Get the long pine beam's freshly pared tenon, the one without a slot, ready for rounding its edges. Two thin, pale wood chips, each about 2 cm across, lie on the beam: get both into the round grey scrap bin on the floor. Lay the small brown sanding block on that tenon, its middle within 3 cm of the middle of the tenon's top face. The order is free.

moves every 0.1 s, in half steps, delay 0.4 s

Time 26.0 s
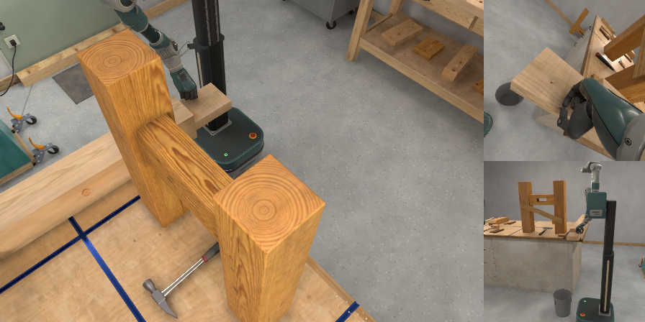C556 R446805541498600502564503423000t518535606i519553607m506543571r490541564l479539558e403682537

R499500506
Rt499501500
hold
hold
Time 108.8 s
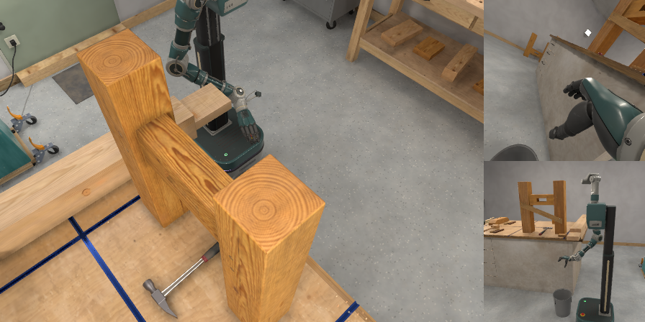C556 R515876544526586456520450416086t515496625i521597626m504597625r487598622l473598606e427802595

R501458502e502456499
R501458502e502456499
R501462502e504456499
R501470502e504460499
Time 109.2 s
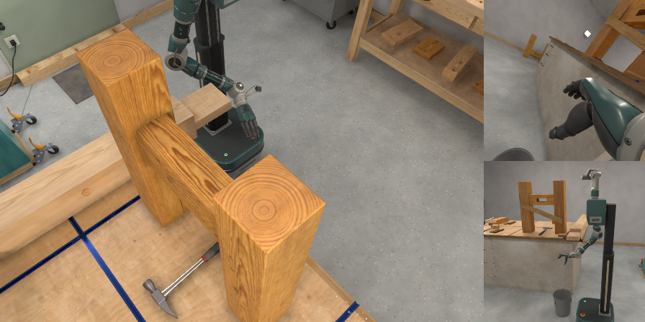C556 R515867544526586456520450416086t515496625i521597626m504597625r487598622l473598606e427794595

R501478502e503472498
R501484502e499484498
Re497492500
hold
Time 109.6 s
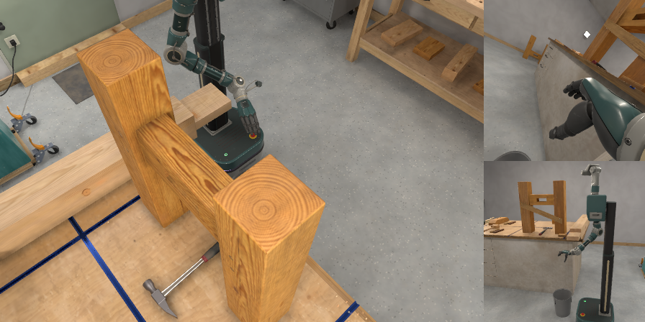C556 R515859544526586456520450416086t515496625i521597626m504597625r487598622l473598606e428785595

hold
R503478490495508504500
R507454477493516508500
R514428459488526511500
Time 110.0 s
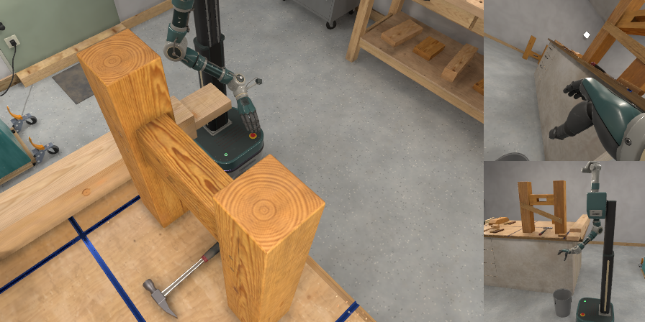C556 R515857544526586456520450416086t515496625i521597626m504597625r487598622l473598606e428783595

R517414449485532514500
R519406443482536516500
R518406444482536516500e558512494
R516408442481536515500e560506467
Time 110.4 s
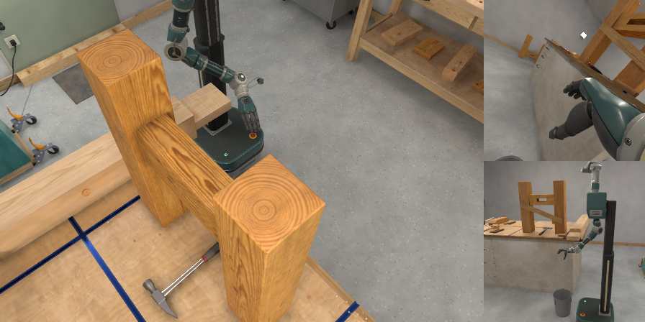C556 R515851541520585452516448416086t515496625i521597626m504597625r487598622l473598606e430784596

R511412442481534515500e561504458
R502418440482534516500e563500467
R496426442482536516500e563500474
R488432444482536516500
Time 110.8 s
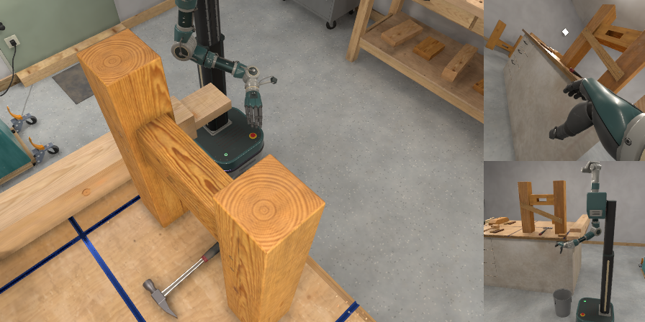C556 R518833529499580440502440420086t515496625i521597626m504597625r487598622l473598606e441786595

R478440441484536515500
R461442432495532504500
R447444424506528491500
R428450419514524482500
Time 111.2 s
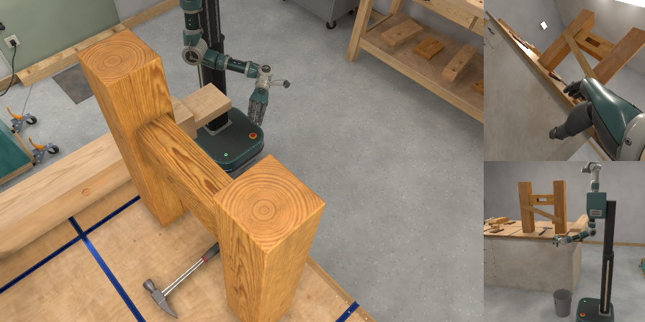C556 R517817517475571434490430429086t515496625i521597626m504597625r487598622l473598606e453786589

R417460420519522478500
R407474425520520477500e466490465
R404484427519520478500e472492473
R399490431517520479500
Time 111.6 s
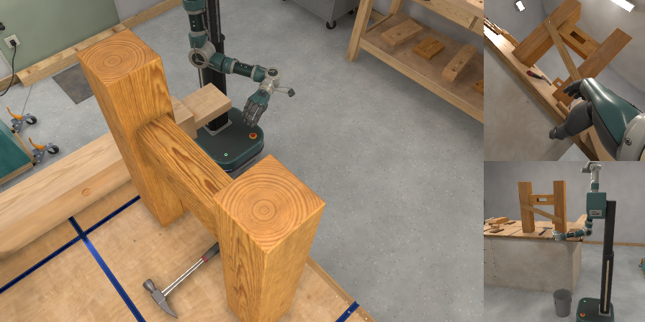C556 R508805502462570440475429434086t515496625i521597626m504597625r487598622l473598606e456784582

R399496434517520477500
R399498434517520477500
R400502435519522475500
R404506437520522477500
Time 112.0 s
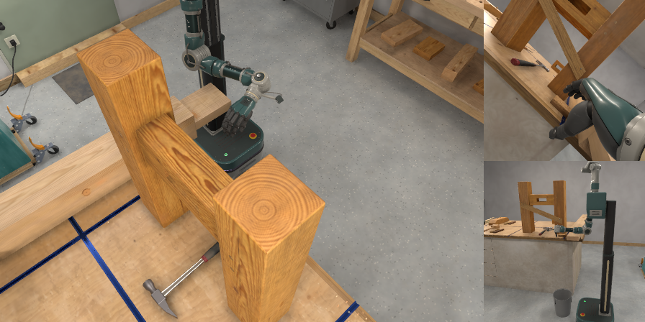C556 R490801487466583456455445430086t515496625i521598626m504597625r487598622l473598606e450783577

R412510441519520478500
R422520451513514485500e483480458
R436528458509510488500
R456530476507508492500
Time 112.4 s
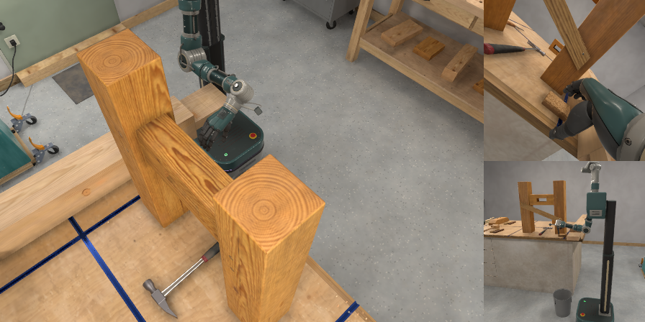C556 R470802474476593472438463431086t515496625i521598626m504597625r487598622l473598606e447780570

R478524487504506495500
R494514499
hold
hold
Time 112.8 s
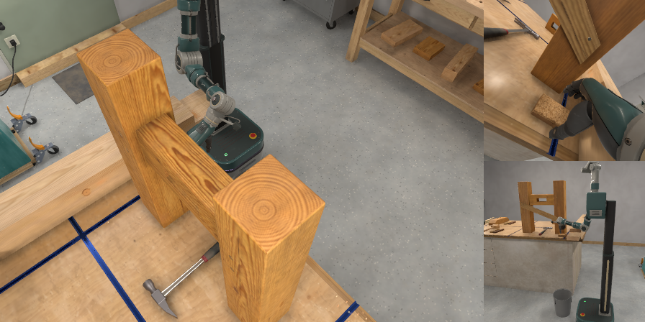C556 R455807463484597484428477435086t515496625i521598626m504597625r487598622l473598606e445777563

hold
hold
hold
hold
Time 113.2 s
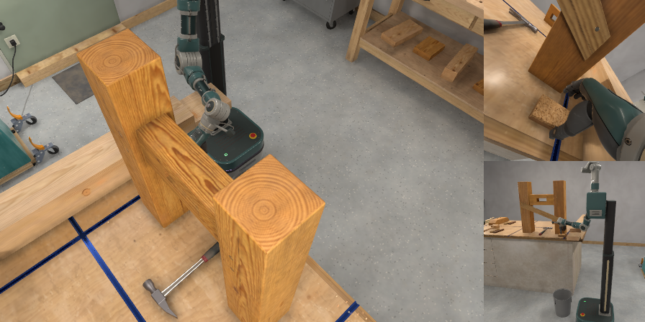C556 R454810462485598485426479436086t515496625i521598626m504597625r487598622l473598606e445777563

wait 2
R497512502r500499500
R496526501500502500500t500507501i500497500m500498500
R494538499t500501500i500501500m500499500
R499536498t500507501i500497501m500498500
R498532501t500497499i500500499m500501500
R500524503t500502500i500498500m500499500
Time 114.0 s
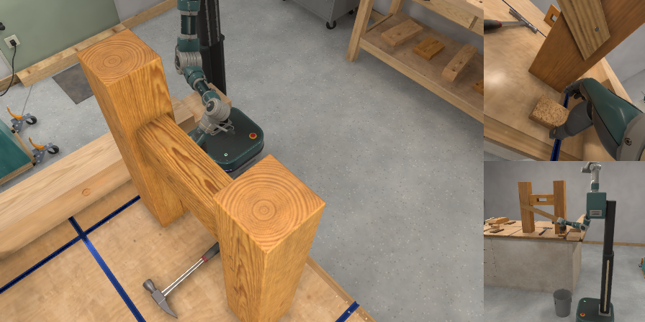C556 R453812462485598485426479436086t515497625i521597626m504597625r487598622l473598606e445777563

R500516503t500507500i500497500m500497500
R500510503t500497500i500501500m500501500
Rt500495499m500501500
R500502503t500493499m500502500
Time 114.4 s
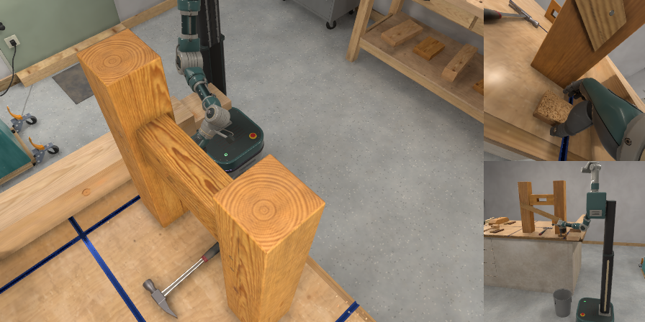C556 R453819462485598485426479436081t515500625i521595626m504596625r487597622l473598606e446777563

Rt500494499
Rt500495499
R501502504500500500500t500495499
Rt500503500i500496500m500495500r500495500l500497501
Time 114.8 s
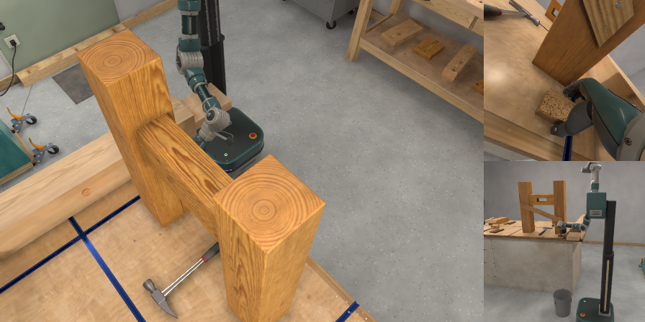C556 R453821462485598485426479436081t515500625i521596626m504596625r487597622l473598606e446777563

Rt500510500i500490500m500489500r500490500l500492503
Rt500512500i500489500m500488500r500489500
Rt500512500i500490500m500489500r500489500l500491502
Rt500504500i500496500m500495500r500495500l500492501
Rt500499500i500501500m500500499r500496500
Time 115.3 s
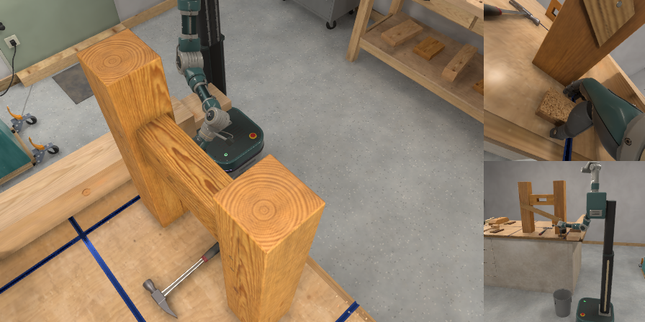C556 R453821462486598485426480436076t515500624i521591626m504591625r487592622l473594607e446777563

Rt501514499i500495499m500497499r500499500l500496500
Rt502529496i499486499m500493499r500497499
Rt503540491i499480497m500489498r501495499
Rt502536492i499481497
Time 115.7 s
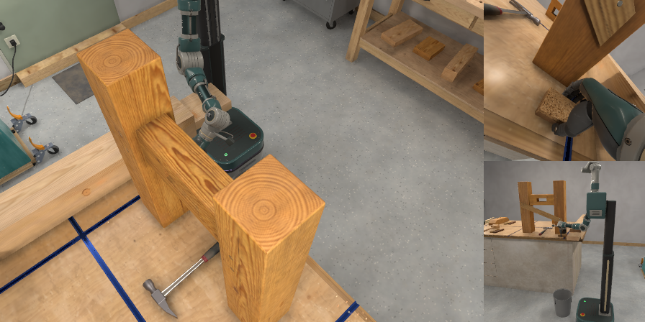C556 R453821462486598485426480436062t515507624i521584626m504583625r487584622l472584609e446777563

Rt501534493i500480497m500488498l500497500
Rt500529495i500483498r500496500
Rt500525496i500486499m501490499
Rt499520497i500489499m501493499r500497500
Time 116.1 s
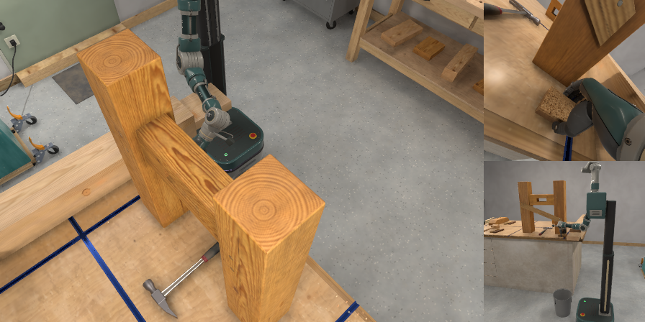C556 R453821462485598485426479436057t516511624i521583625m504583625r488583621l473581609e446777563

Rt498517498i500491499r500498500
R500496503t498513499i500492500m500494500
R501484504
R505466506t499516499i500491500
R516434518t500521498i500490499m500493499
R527408532t501523497
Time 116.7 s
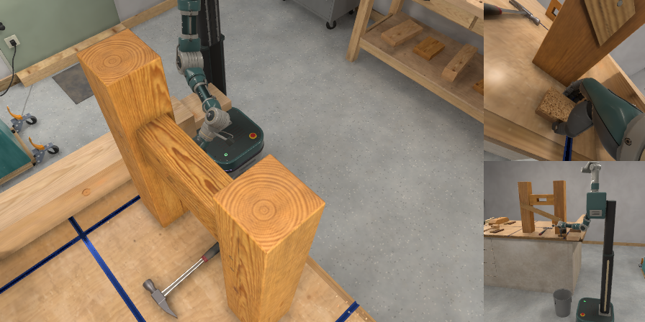C556 R453821462485598485426479436059t515509624i521583625m504583625r487583622l472579609e446777563

R543404553500496500500e498506514
R555416569500494500500t501522497
R565434582500492500500
R567446587500490500500t500520498
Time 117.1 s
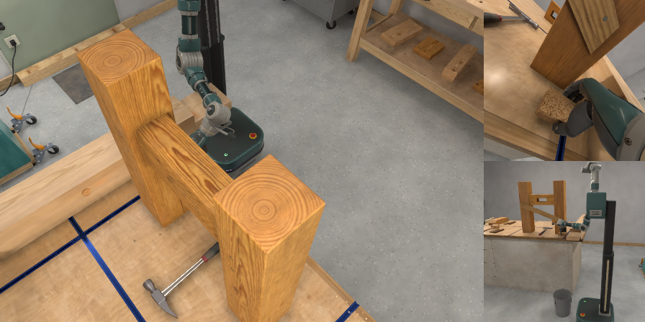C556 R456810465485598485426479436058t514509624i521582626m504582626r487583622l472578609e446778565

R561456597503490500500
R550460602501490502500e500516543
R529466611500490500500e483516553
R507474618500490500500e467516565
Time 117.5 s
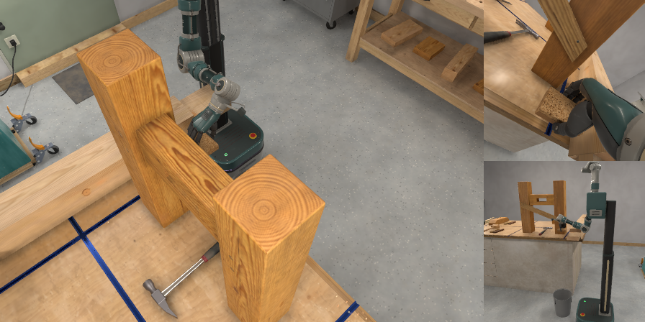C556 R467795479486598484429479433058t514509624i521582626m504582626r487583622l472578609e447780571

R482486619502490499500e452514579
R464496615503490500500e438508587
R454504608503490500500e426498594
R452510599501492502500e424490595
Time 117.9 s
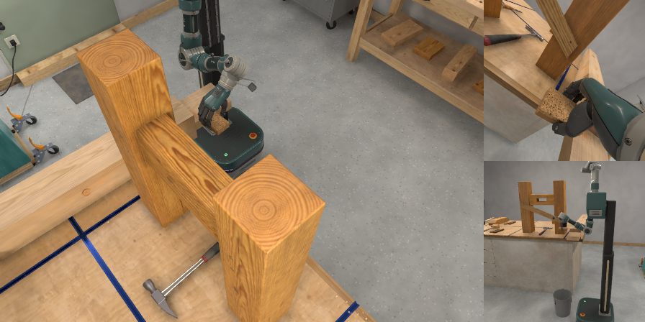C556 R474789501487598483434479428058t514509624i521582626m504582626r487583622l472578609e445784582

R461516580500494500500e434484585
R470522560e451484568
R484522535
R493522518
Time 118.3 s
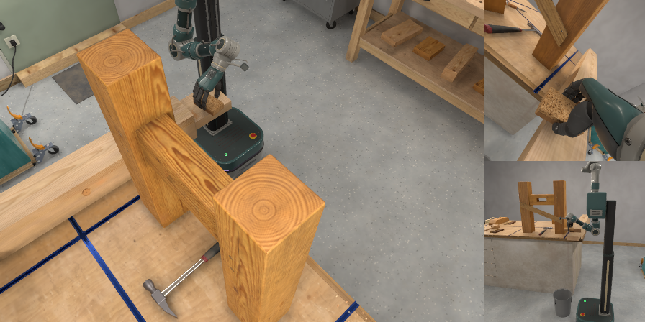C556 R465789522488598482439479424058t514509624i521582626m504582626r487583622l472578609e431784601

R499518506
R500514503
hold
hold
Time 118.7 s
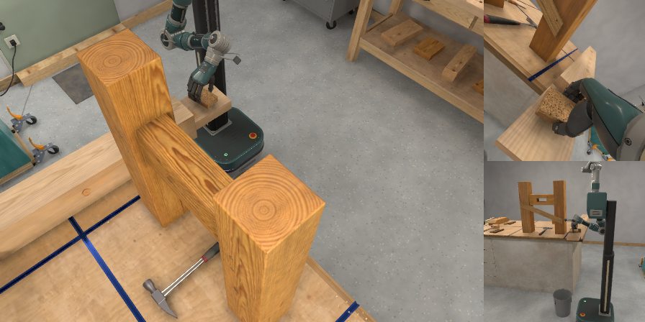C556 R461793530489598482440479423058t514509624i521582626m504582626r487583622l472578609e424781611

hold
R501500502
R500504503
R501508504
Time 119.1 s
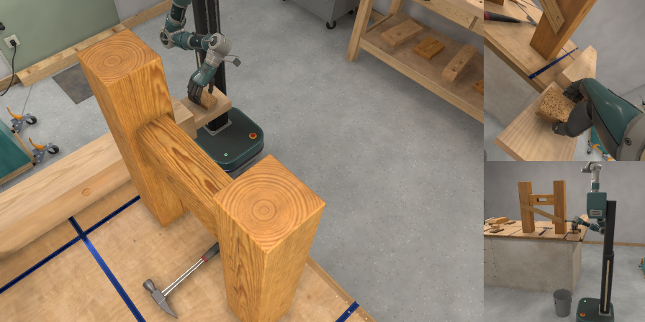C556 R461795530489598482440479423058t514509624i521582626m504582626r487583622l472578609e423781612

R499510506
R499510506
R500510503
R501508502
R501508502
R501500502
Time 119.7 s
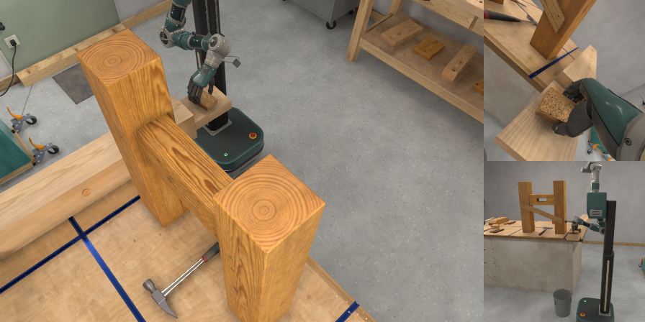C556 R460797531489598482440479423058t514509624i521582626m504582626r487583622l472578609e423781613

R501498502
hold
hold
hold
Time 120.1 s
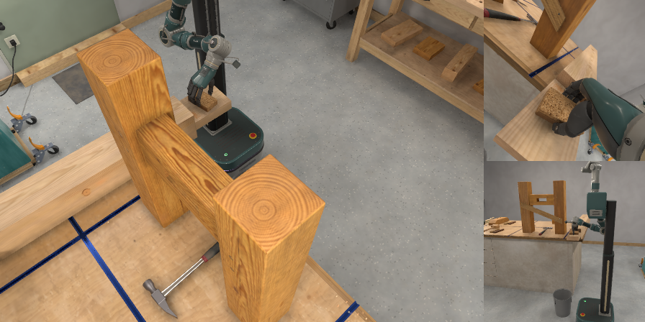C556 R460798531489598482440479423058t514509624i521582626m504582626r487583622l472578609e423781614

hold
Rt501518498i499491499m500494499
Rt500508500i500496500m500497500r500499500
Rt500499500i500501500m500501500r500501500
Rt500499500l500501500
Rt500499500i500502500m500502500r500502500l500502500
Rt500498500i500502500m500502500r500503500l500503500
Rt500497500i500504500m500504500r500504500l500505500
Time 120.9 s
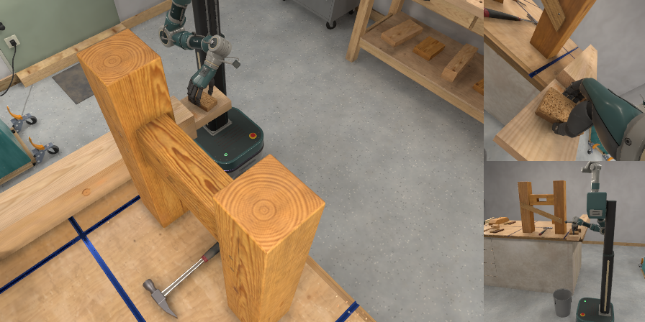C556 R460798531489598482440479423061t514508624i521583626m504583626r487584622l472579609e423781614

Rt500492500i500509500m500509500r500509500l500511499
Rm500509500l500512498
Rt501494500
Rt501496500i500502500
R502492503l500502499
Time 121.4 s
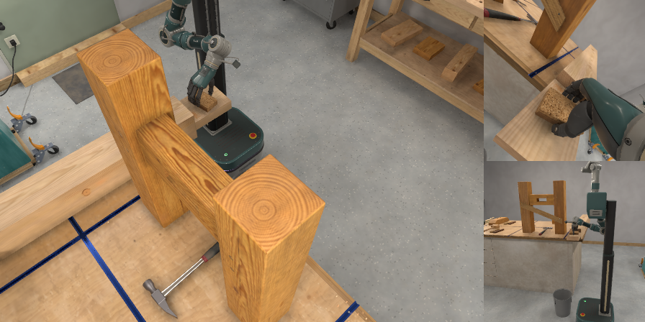C556 R460798531489598482440479423067t514505624i521587626m504587626r487588622l472583609e423781614

R502478503
R509458498t500500499l500501500
R514440492500498500500t500501500l501499501
R527432477500492500500t500501500l501500500
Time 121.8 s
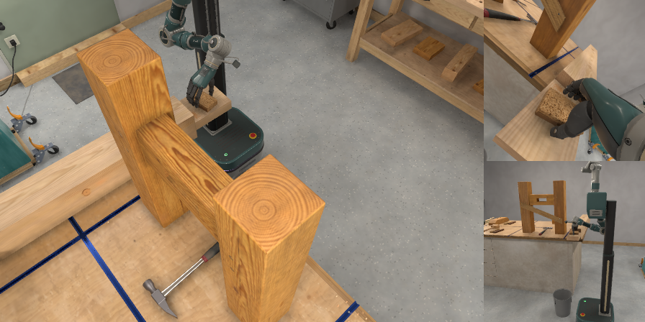C556 R460798531489598483440479423080t515499625i521594626m504595626r487594622l472594607e423781614

R543430457500484500500l500501500e536512412
R560442440500476500500t500501500e552512410
R570460427500472500500e567510423
R567478433500474500500e562506443
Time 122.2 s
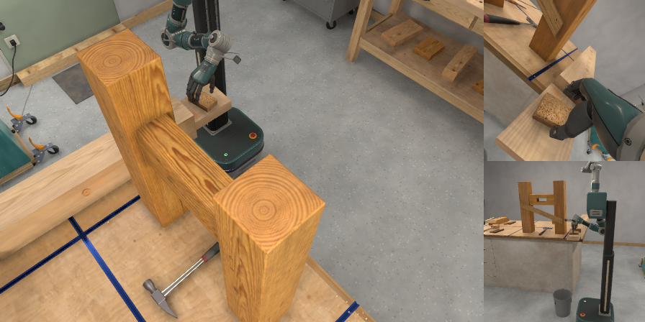C556 R462789530489598482441479422081t515498624i521594626m504595626r487594622l473595607e427783607

R556488448500480500500
R534494469500486500500
R513498488
hold
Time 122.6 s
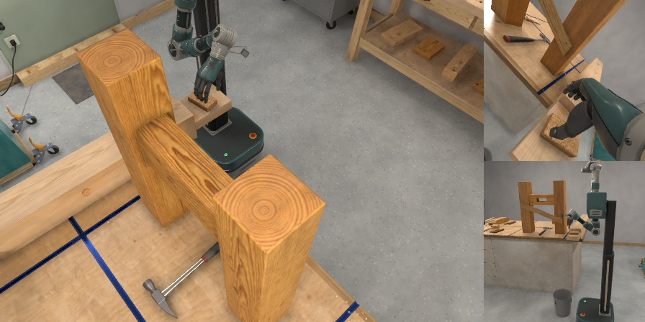C556 R474779517492598481454480414080t515499624i521594626m504595626r487594622l473595607e439785591

hold
hold
hold
hold
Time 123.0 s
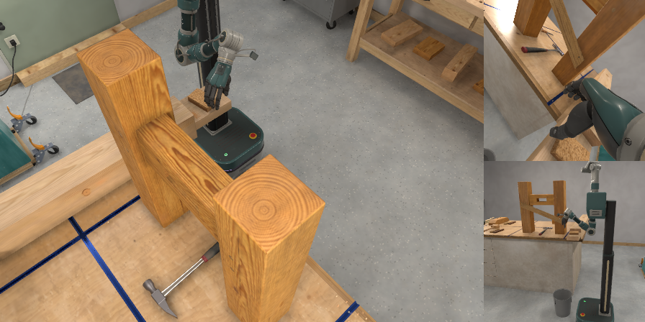C556 R480778511493598481461480410080t515499624i521594626m504595626r487594622l473595607e442785587

hold
hold
hold
hold
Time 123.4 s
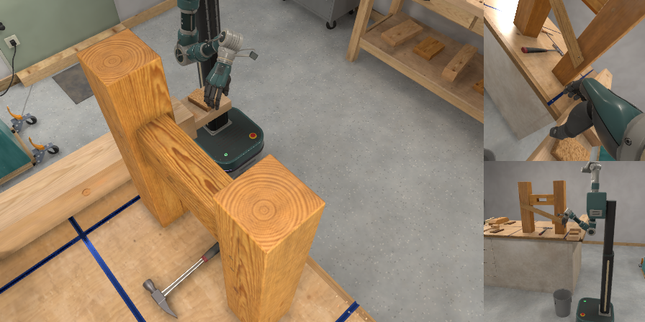C556 R480778511493598481461480410080t515499624i521594626m504595626r487594622l473595607e442785587

hold
hold
hold
hold
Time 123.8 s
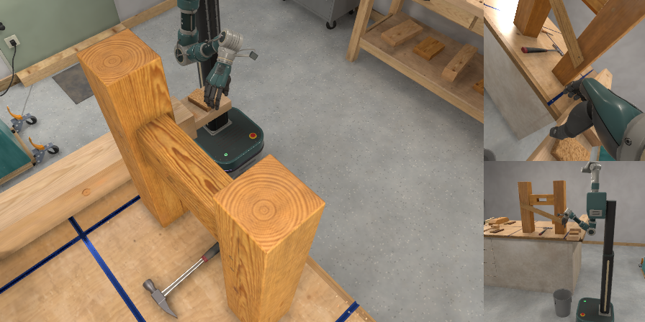C556 R480778511493598481461480410080t515499624i521594626m504595626r487594622l473595607e442785587

hold
hold
hold
hold
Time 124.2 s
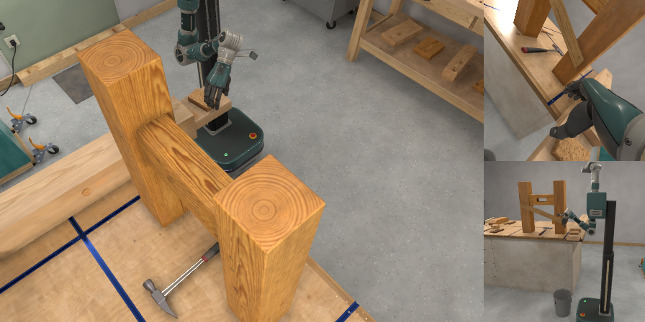C556 R480778511493598481461480410080t515499624i521594626m504595626r487594622l473595607e442785587

done
